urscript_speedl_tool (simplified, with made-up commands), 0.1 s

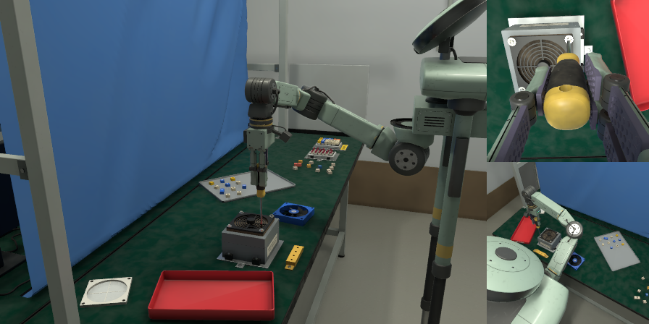R 43 441 1196, 0 100 0, -39 0 -92, 30. Base. Camera 712, -1 31 95, 100 2 0

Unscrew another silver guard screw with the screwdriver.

speedl(in_tool([0.005, -0.002, 0.006, 0.00, 0.01, 2.26]), a=5)
rq_move(210)
set_base([0.000, 0.000, 0.00])
